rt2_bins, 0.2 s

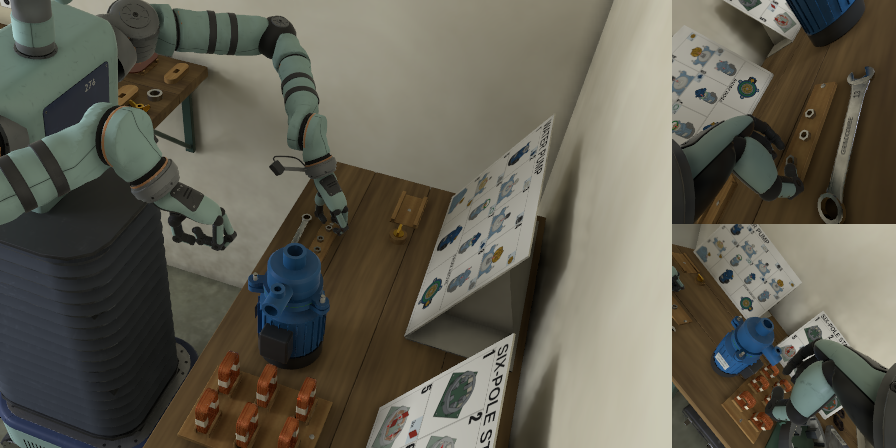R 478 -238 265, 0 -1 -100, 99 14 0, 11, tips 14 23 91, 14 56 91, 6 36 62. L 553 139 15, 1 1 -100, -88 48 0, 13, tips 14 -21 90, 15 -58 92, 5 -36 63. Base. Camera 831 -840 938, -20 72 -67, 94 33 8

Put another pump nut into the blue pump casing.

0 128 128 128 128 128 128 220 128 128 128 128 128 128 128 128 128 128 128 122 129 129 126 212 128 128 128 128 128 128 128 128 128 128 128 128
